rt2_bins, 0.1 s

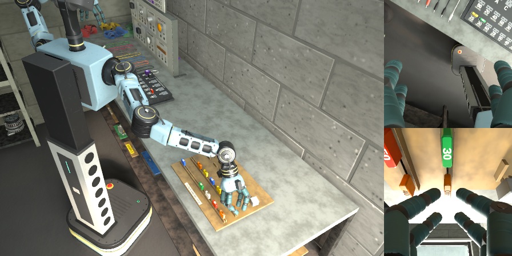R -59 -826 908, -22 -39 -89, 87 -50 0, 18, tips 19 -16 131, 19 18 131, -19 17 131, -19 -16 132. L 401 269 1262, 0 0 -100, 0 -100 0, 112, tips 19 66 131, 19 -66 131, -19 -66 131, -19 66 131. Base. Camera -733 -1023 1828, 67 39 -63, 51 -86 1

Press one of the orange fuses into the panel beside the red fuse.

0 128 128 128 128 128 128 237 128 129 128 128 127 128 128 127 128 128 129 128 128 128 128 128 128 128 0 128 128 128 128 128 128 128 128 128 128 128 128 128 128 128
